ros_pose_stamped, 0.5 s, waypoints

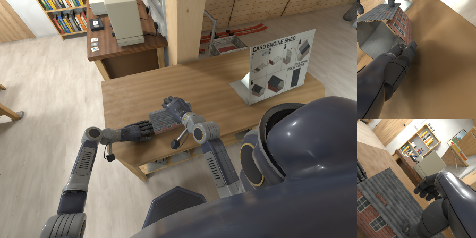R 445 -173 913, 54 -5 -84, 82 28 50, 62, tips 15 8 124, 21 86 126, 4 85 125, -12 86 122, -27 88 109. L 459 -6 759, 2 -28 -96, -1 96 -28, 30, tips 55 -104 74, 27 -143 96, 4 -154 101, -18 -145 97, -39 -123 85. Base. Camera 91 -31 1448, 48 -25 -84, -45 -89 0
right_pose: {position: {x: 0.4447, y: -0.1728, z: 0.9129}, orientation: {x: 0.580, y: 0.765, z: 0.149, w: 0.238}}
right_gripper: {position: 0.0621}
right_thumb: {thumb_x: 0.0152, thumb_y: 0.0084, thumb_z: 0.1242}
right_index: {index_x: 0.0210, index_y: 0.0857, index_z: 0.1256}
right_middle: {middle_x: 0.0042, middle_y: 0.0854, middle_z: 0.1253}
right_ring: {ring_x: -0.0125, ring_y: 0.0861, ring_z: 0.1217}
right_little: {little_x: -0.0274, little_y: 0.0883, little_z: 0.1091}
left_pose: {position: {x: 0.4594, y: -0.0064, z: 0.7586}, orientation: {x: -0.007, y: 0.990, z: -0.142, w: 0.010}}
left_gripper: {position: 0.0298}
left_thumb: {thumb_x: 0.0553, thumb_y: -0.1038, thumb_z: 0.0739}
left_index: {index_x: 0.0267, index_y: -0.1430, index_z: 0.0964}
left_middle: {middle_x: 0.0043, middle_y: -0.1540, middle_z: 0.1011}
left_ring: {ring_x: -0.0177, ring_y: -0.1450, ring_z: 0.0973}
left_little: {little_x: -0.0395, little_y: -0.1225, little_z: 0.0852}
base: {forward: 0.0000, left: 0.0000, turn_left: 0.000}

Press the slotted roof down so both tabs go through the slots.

right_pose: {position: {x: 0.4396, y: -0.1622, z: 0.9105}, orientation: {x: 0.456, y: 0.833, z: 0.123, w: 0.286}}
right_gripper: {position: 0.0629}
right_thumb: {thumb_x: 0.0152, thumb_y: 0.0074, thumb_z: 0.1242}
right_index: {index_x: 0.0210, index_y: 0.0853, index_z: 0.1256}
right_middle: {middle_x: 0.0041, middle_y: 0.0856, middle_z: 0.1253}
right_ring: {ring_x: -0.0125, ring_y: 0.0863, ring_z: 0.1217}
right_little: {little_x: -0.0274, little_y: 0.0884, little_z: 0.1091}
left_pose: {position: {x: 0.4580, y: -0.0027, z: 0.7437}, orientation: {x: -0.009, y: 0.995, z: -0.101, w: 0.001}}
left_gripper: {position: 0.0149}
left_thumb: {thumb_x: 0.0554, thumb_y: -0.1037, thumb_z: 0.0739}
left_index: {index_x: 0.0273, index_y: -0.1392, index_z: 0.1013}
left_middle: {middle_x: 0.0025, middle_y: -0.1249, middle_z: 0.1241}
left_ring: {ring_x: -0.0167, ring_y: -0.1430, ring_z: 0.0993}
left_little: {little_x: -0.0395, little_y: -0.1220, little_z: 0.0858}
